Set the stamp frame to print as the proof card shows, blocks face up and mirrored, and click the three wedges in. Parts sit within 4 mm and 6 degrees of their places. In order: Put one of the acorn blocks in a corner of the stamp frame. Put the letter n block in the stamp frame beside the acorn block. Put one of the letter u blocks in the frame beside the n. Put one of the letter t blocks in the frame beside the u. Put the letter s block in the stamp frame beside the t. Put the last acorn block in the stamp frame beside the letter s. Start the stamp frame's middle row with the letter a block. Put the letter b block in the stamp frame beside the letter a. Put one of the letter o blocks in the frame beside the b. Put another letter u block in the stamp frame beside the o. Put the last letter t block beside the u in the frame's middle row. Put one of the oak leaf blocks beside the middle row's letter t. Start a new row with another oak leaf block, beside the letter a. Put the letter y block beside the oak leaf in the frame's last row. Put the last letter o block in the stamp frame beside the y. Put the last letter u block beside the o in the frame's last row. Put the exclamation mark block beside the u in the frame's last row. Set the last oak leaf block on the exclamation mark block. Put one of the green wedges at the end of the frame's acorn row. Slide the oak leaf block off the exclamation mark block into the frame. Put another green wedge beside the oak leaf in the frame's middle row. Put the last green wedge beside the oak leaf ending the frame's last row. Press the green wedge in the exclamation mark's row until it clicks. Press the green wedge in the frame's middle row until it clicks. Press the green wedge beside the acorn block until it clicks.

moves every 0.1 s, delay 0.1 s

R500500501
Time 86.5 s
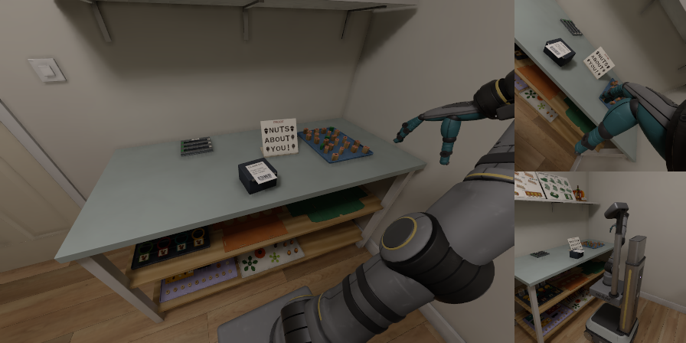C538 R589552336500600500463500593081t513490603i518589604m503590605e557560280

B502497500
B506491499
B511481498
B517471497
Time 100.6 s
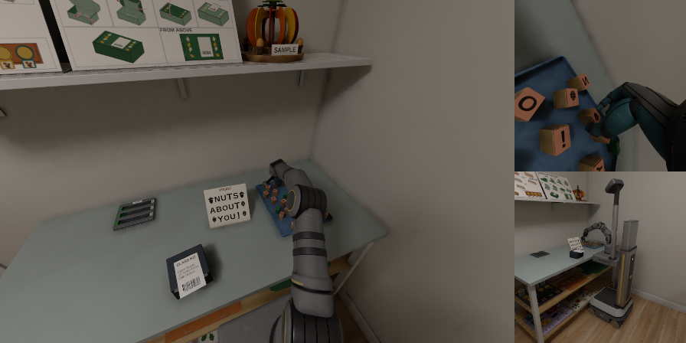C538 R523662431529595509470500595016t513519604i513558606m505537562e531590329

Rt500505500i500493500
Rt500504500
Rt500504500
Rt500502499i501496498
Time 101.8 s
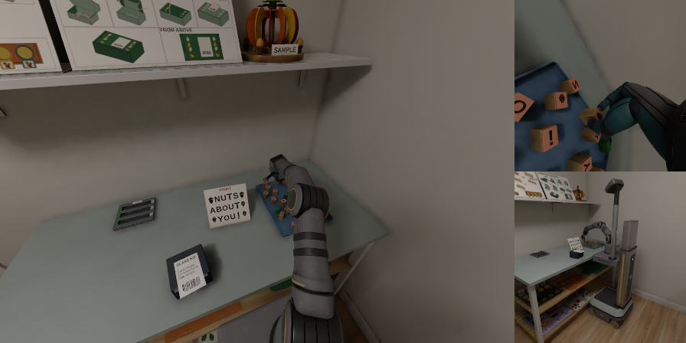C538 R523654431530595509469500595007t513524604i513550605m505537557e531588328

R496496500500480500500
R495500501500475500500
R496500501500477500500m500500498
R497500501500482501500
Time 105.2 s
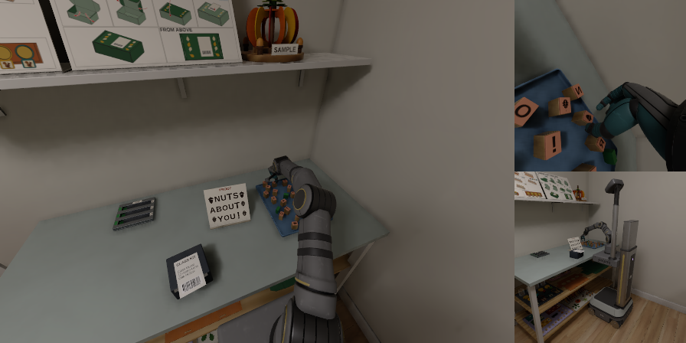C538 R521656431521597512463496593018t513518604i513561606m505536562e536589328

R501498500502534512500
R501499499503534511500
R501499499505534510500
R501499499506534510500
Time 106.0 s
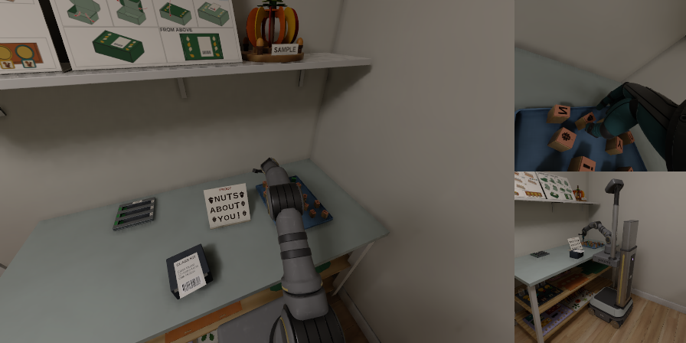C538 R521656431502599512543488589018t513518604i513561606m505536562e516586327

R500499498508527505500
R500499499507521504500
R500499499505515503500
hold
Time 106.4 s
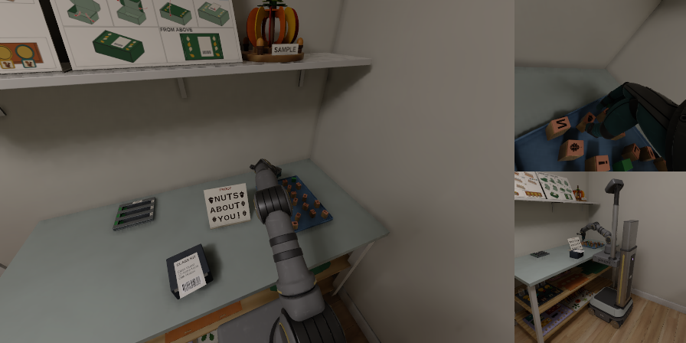C538 R521655431501598522573485567018t513518604i513561606m505536562e509588327

R500500500501504500500
hold
hold
hold
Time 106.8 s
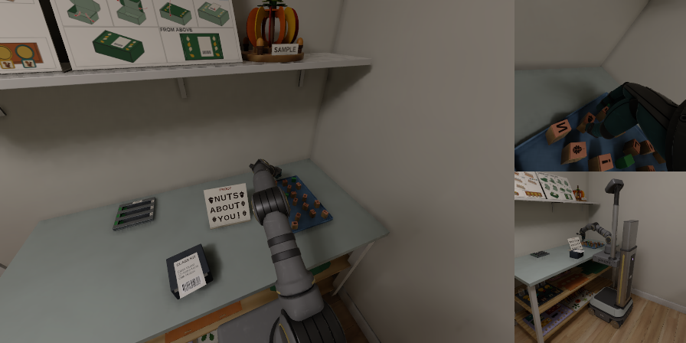C538 R521656431501597524577484562018t513518604i513561606m505536562e508590327

R502508501500498500500
R503516503
R504520503499498500500
R502517503t500502500i500496500
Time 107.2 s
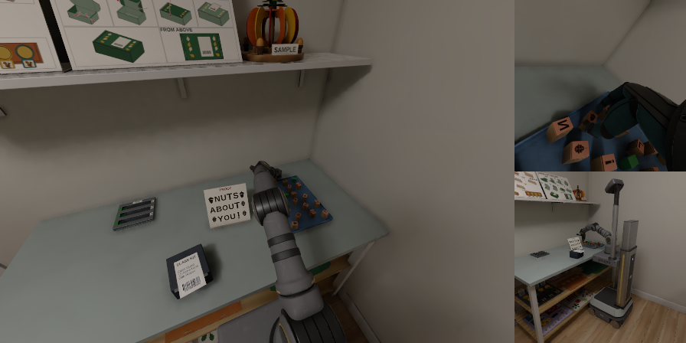C538 R521658431501597524576484563018t513518604i513561606m505536562e508591327

R501511501t500505500i500494500
Ri500494500
Rt500504500i500495500
Rt500500499i500497499
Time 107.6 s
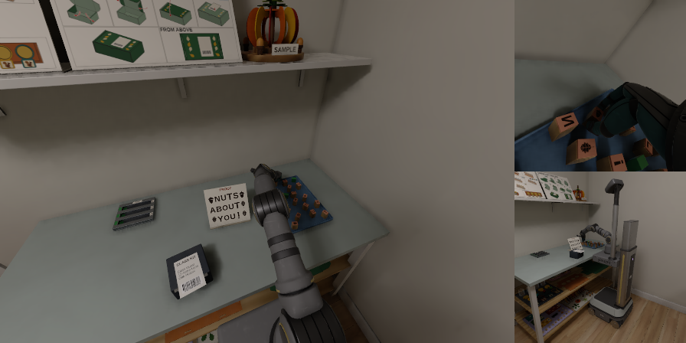C538 R522663432501597523575484564012t513521604i513556606m505536562e508594329

Rt500504499i501494498
Rt501508498i502490497m500500497
Rt501510498
R500498500i501492498
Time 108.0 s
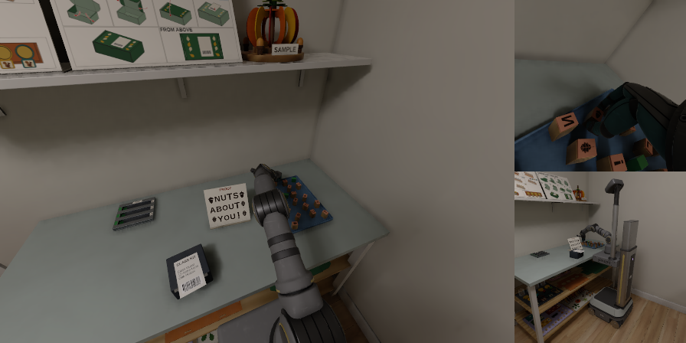C538 R522663432501597523575484564012t513521604i513554605m506536561e508594329

R500492500m500500497
R500485500
R500474500m500500497
R499467500500499500500
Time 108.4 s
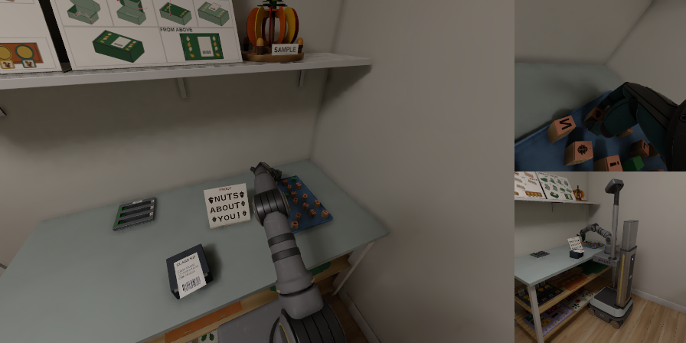C538 R522660432501597523575484564011t513522604i513554605m506537557e508593328

R490467499500495500500m500500497
R478473498500489500500
R459482497500480501500
R444489497500472501500
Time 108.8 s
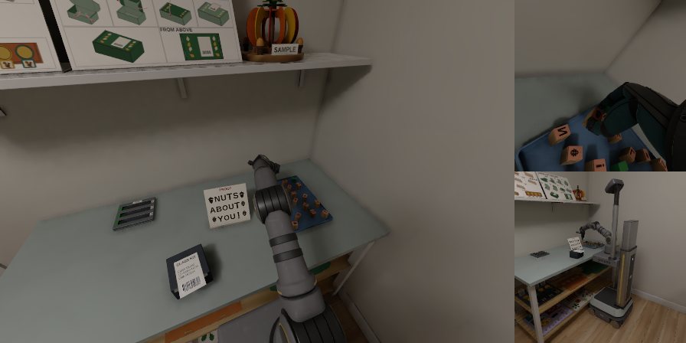C538 R517649431499597523570484570011t513522604i513554605m506537554e509587326

R432494497499467501500m500501499
R427497496499464500500
R424498496499463500500
R423499496499462501500
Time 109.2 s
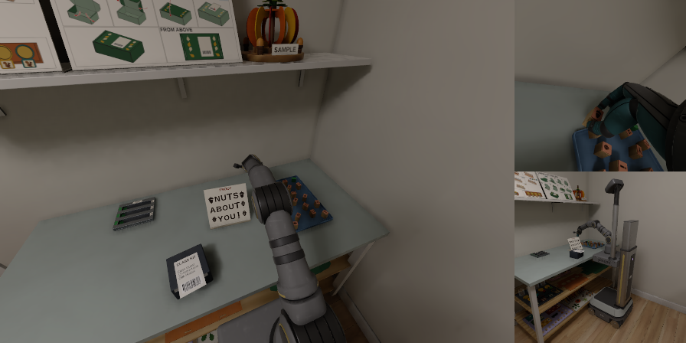C538 R493647430490598520538485591011t513522604i513554605m506537553e508582323

R422500497499462501500
R424500497499462501500
R430501497499465501500
R438502498499469501500
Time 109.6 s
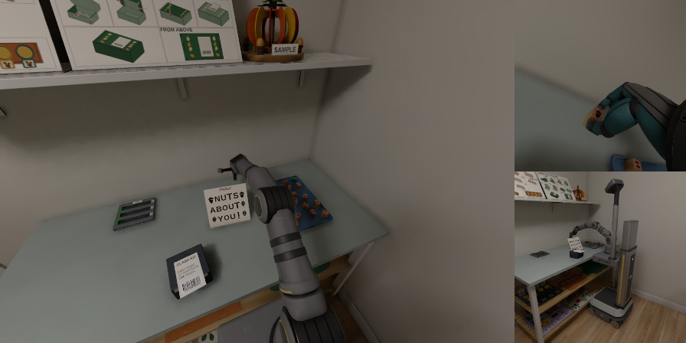C538 R469647428484598513499486599012t513522604i513554605m506538553e509587326

R453504499500477501500
R468505499500484501500
R484504499500491501500
hold
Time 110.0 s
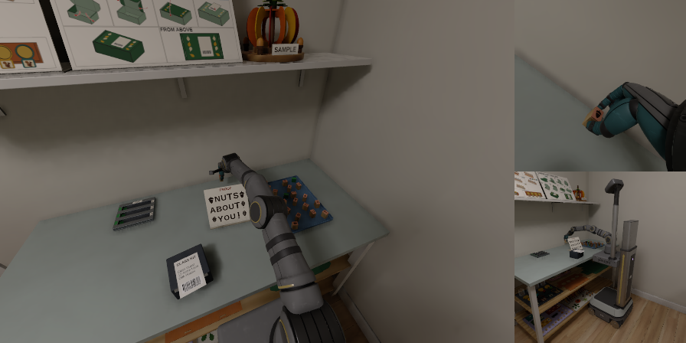C538 R450648427480598507468487594012t513522604i513554605m506538553e507600330

R499501500
hold
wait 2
B500505500
B500515500
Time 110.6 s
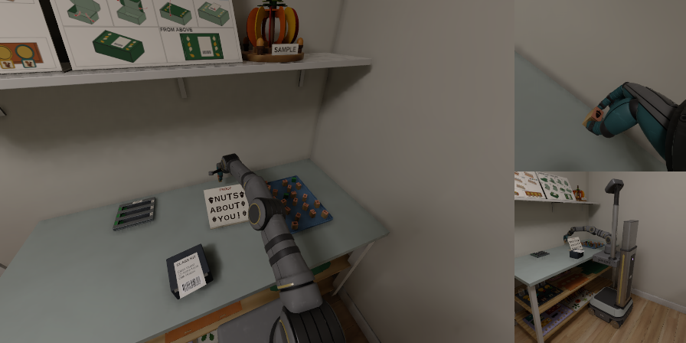C538 R449649427479598506466487593012t513522604i513554605m506538553e506603331

B501527500
B502537500
B502547500
B502555500
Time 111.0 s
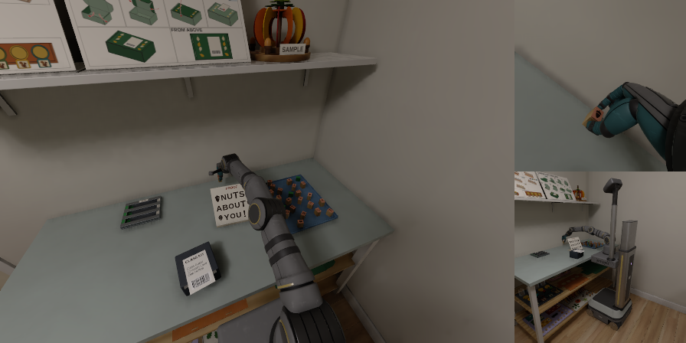C538 R449649427479598506466487593012t513522604i513554605m506538553e505603331

B502562500
B502567501
B502571501
B502572500
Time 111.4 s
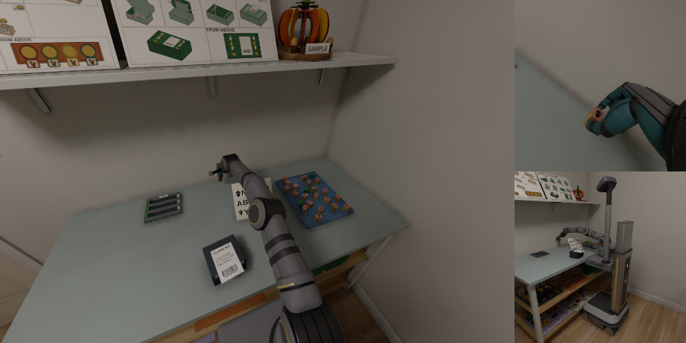C538 R449649427479598506466487593012t513522604i513554605m506538553e502603329

B502572500
B502570500
B502566500
B502560500
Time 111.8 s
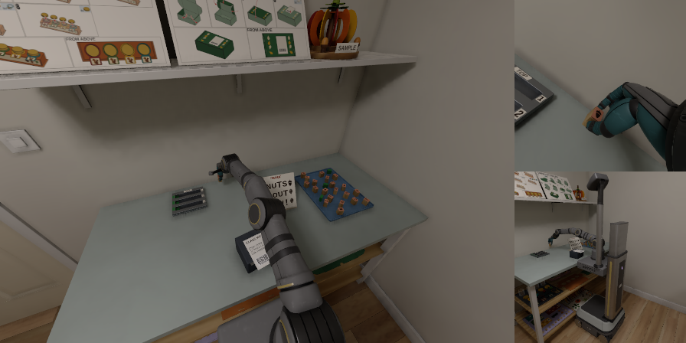C538 R449649427479598506466487593012t513522604i513554605m506538553e506603331

B502553500
B502545501
B501535500
B501524500
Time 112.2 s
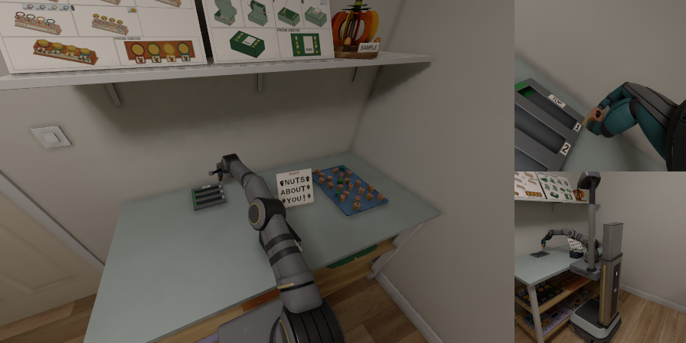C538 R449649427480598506466487593012t513522604i513554605m506538553e504602330

B500512500
hold
hold
hold
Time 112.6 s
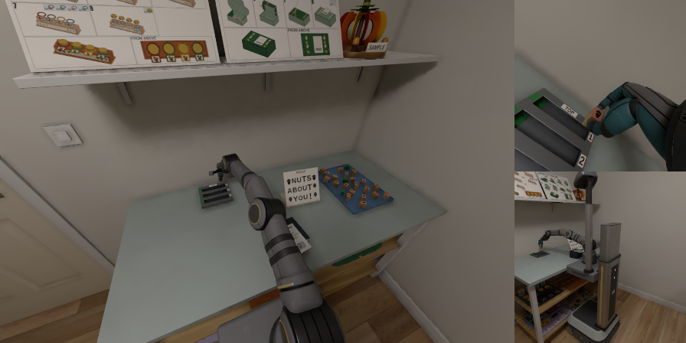C538 R449649427480598506466487593012t513522604i513554605m506538553e506602331

hold
R502504502500501500500
R505507503500502499500
R504508503
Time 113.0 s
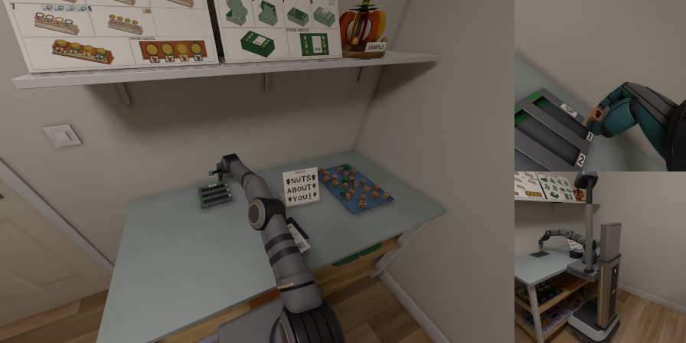C538 R449649427479598506466487593012t513522604i513554605m506538553e506603331

Rt502509498
hold
R501499500
hold
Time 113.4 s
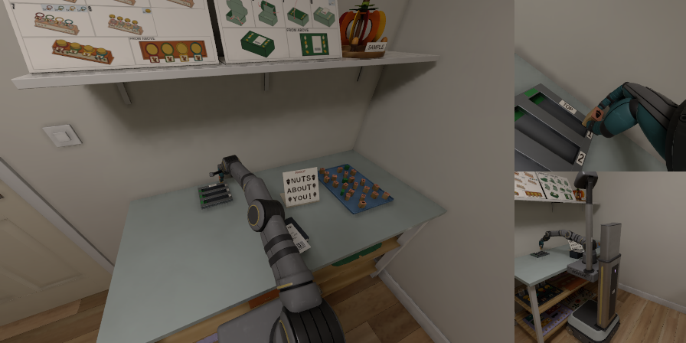C538 R450651428481598507467487594012t513522604i513554605m506538553e505604331

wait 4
R501499500
hold
hold
R502507501501497500500
R503515502502494499500
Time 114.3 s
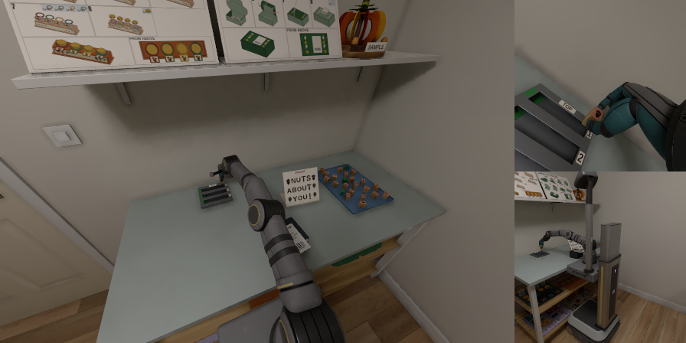C538 R450651428480598507467487594012t514522604i513554605m506538553e505604331

R503520502502494499500
R502517501
R501511500501499500500
R501508500
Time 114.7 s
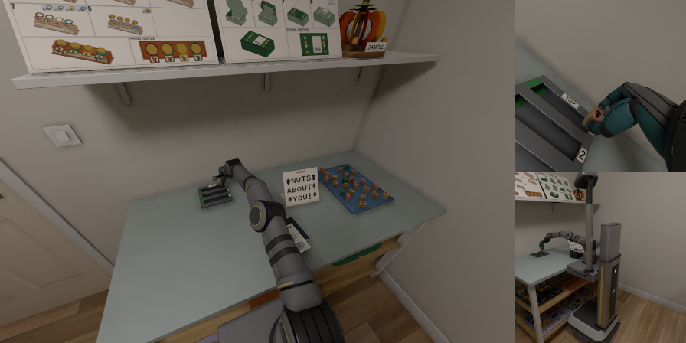C538 R451657428481598507462486591012t514522604i513554605m506538553e506607332

R501508500
R501509501
R502509501
R502507501
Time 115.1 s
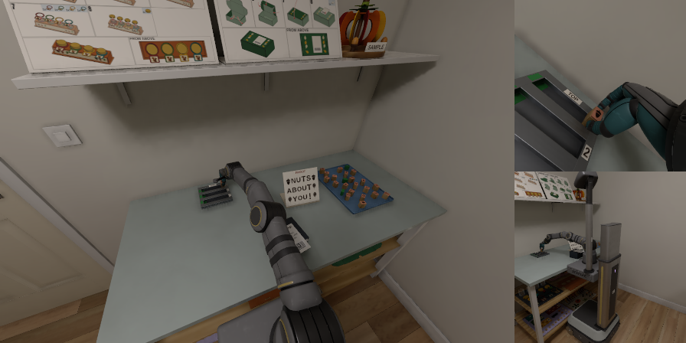C538 R451660428481598508462485591012t514522604i513554605m506538553e507608332

R502505500
hold
Rt500510498i501493498
hold
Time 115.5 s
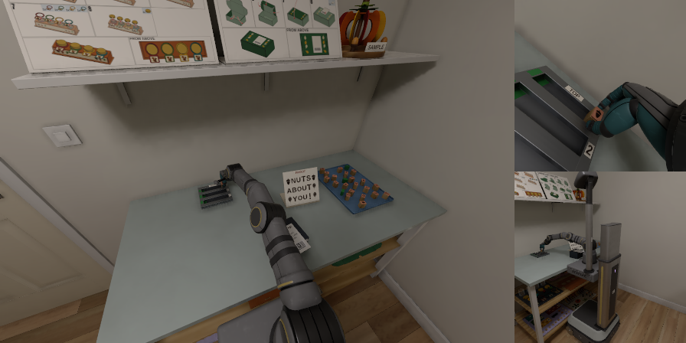C538 R451662429481598508462485591011t514522604i513554605m506538553e507609332

hold
Rt500504499i500496499
Rt500499500i500499500
Rt500498500i500501500
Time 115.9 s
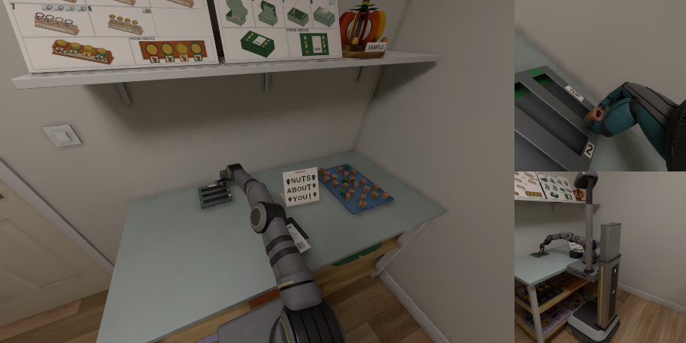C538 R452662429481598508462485591011t514523604i513555605m506538553e507609332

Rt500498500
Rt500497500i500502500
hold
hold
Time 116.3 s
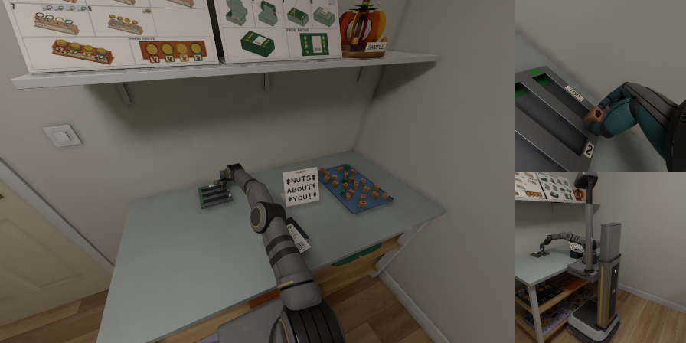C538 R452662429481598508462485591014t514521604i513557605m506538553e507609332

hold
R501493500t500498500
R501481500
R503465500501498499500t500498500i500502500m500500501
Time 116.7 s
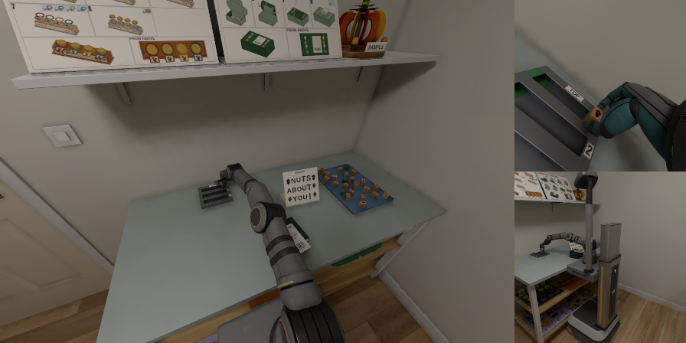C538 R452662428481598508462485591016t514519604i513558605m506538553e507609332

R506451498501493498500t500499500i500503500m500499505
R512450495503487495500m500499506
R518459492505479492500m500499506
R522474490507474490500m500500505
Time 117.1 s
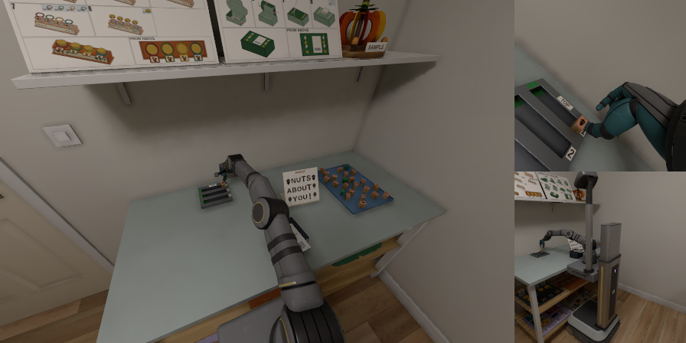C538 R453648428483598508455485588018t513518604i513560605m506537557e509602331

R525486489508470489500t499500501
R527493488510468490500
R528496487511467491500
R529497487512467492500
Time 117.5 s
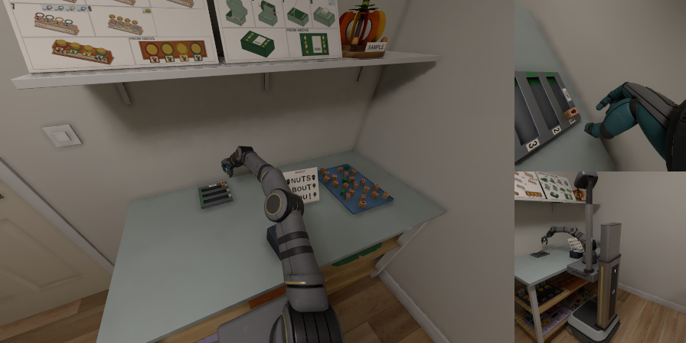C538 R462641425492599514427485567019t513517605i513561605m506536562e519596332

R529498487513467493500
R529498487514468494500
R529495487515468496500
R528492488514469498500
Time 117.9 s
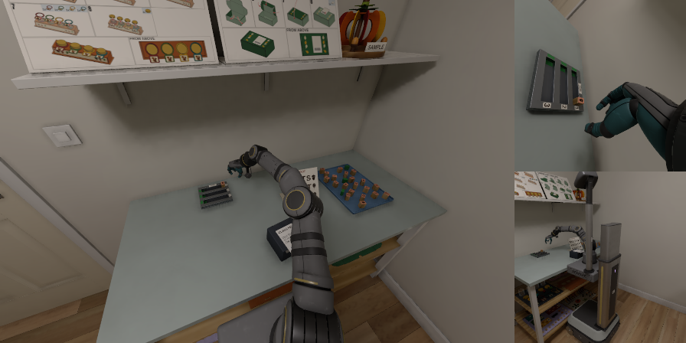C538 R470640421493597524408484536018t513518605i513561605m506537562e532594331

R526489489513471499500
R522489491510476500500
R516491494508483500500
R510494496505489500500
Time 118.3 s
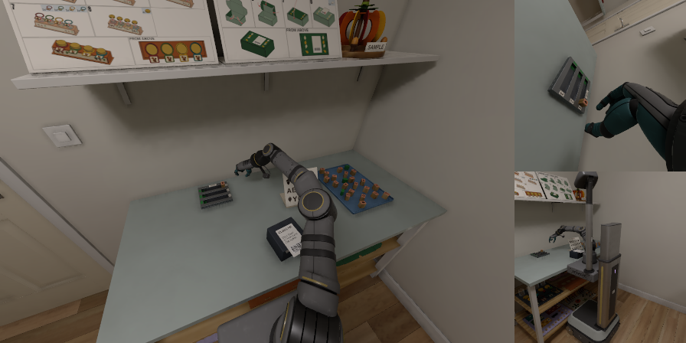C538 R480637417483591537401484495018t513518605i513561605m506537562e541596330

hold
R502499499
hold
hold
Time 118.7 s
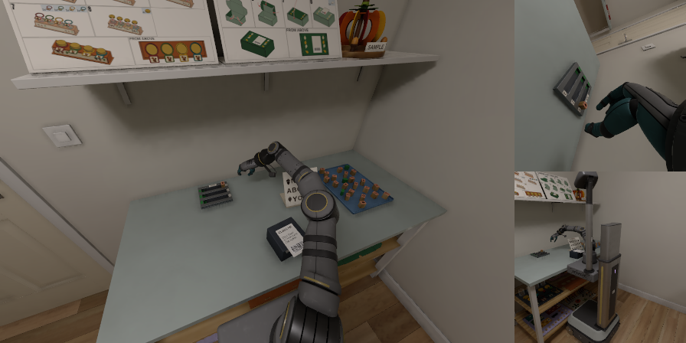C538 R483635416479589540402484484018t513518605i513561605m506537562e542597330

B500498500
B500492500
B500483500
B500474500
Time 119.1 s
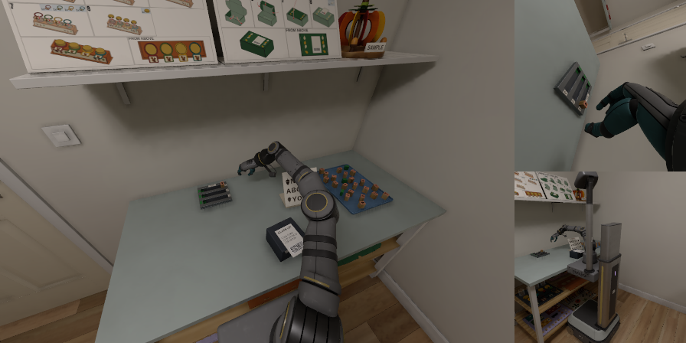C538 R483635416480589540402485484018t513518605i513561605m506537562e542597330

B500465500
B500457500
B500449500
B500443500
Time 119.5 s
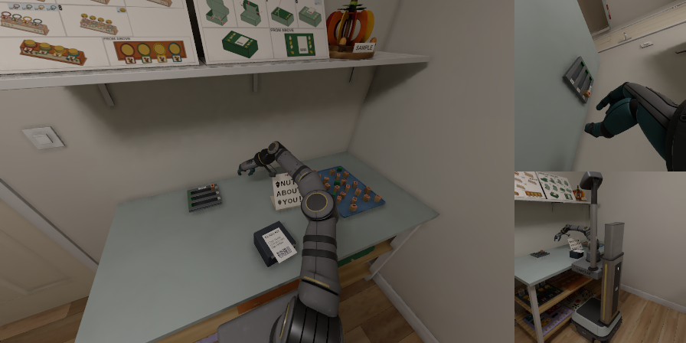C538 R483635416480589540402485484018t513518605i513561605m506537562e540597329

B500437500
B500432500
B500428500
B501426501
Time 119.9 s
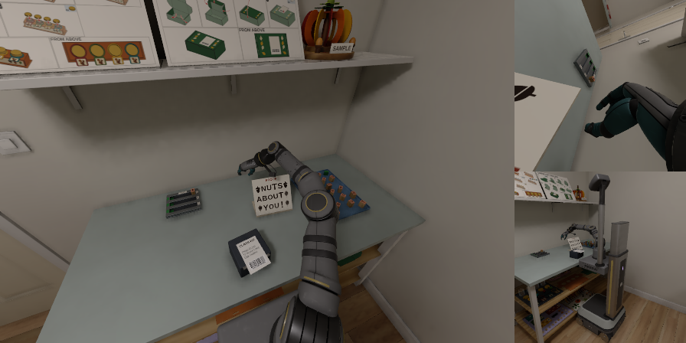C538 R483635416479589540402484484018t513518605i513561605m506537562e539597329

B501425501
B500425500
B500426500
R500499500 B500428500
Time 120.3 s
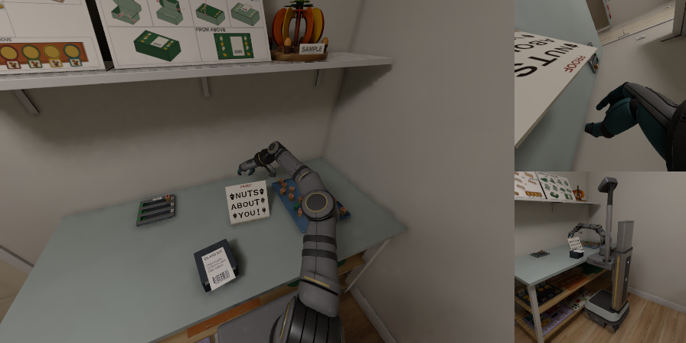C538 R483636416479590540402484484018t513518605i513561605m506537562e542597330

B500431500
B500435500
B500441500
B500447500
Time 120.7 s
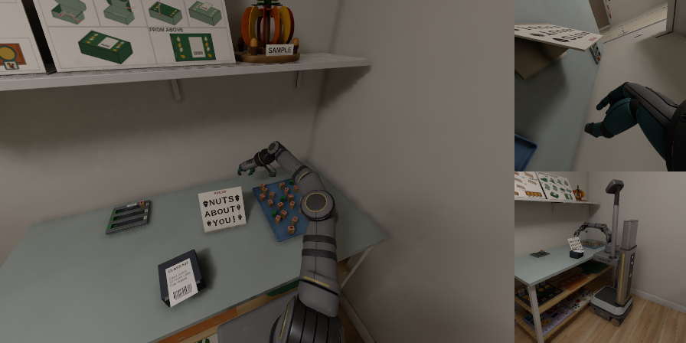C538 R483635416479589540402484484018t513518605i513561605m506537562e539597329

B500455500
B500463500
B500472500
B500480500
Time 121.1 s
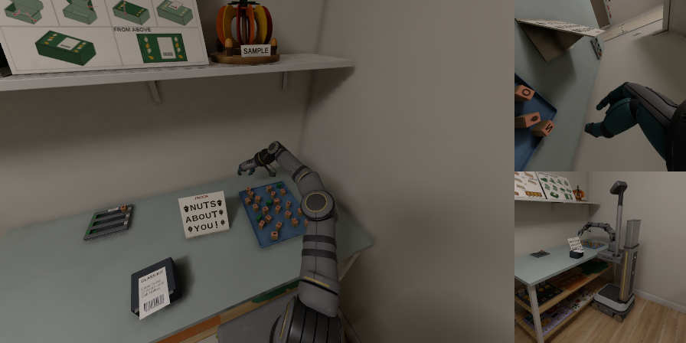C538 R483635416479589539402484484018t513518605i513561605m506537562e540597330

B500489500
hold
hold
hold
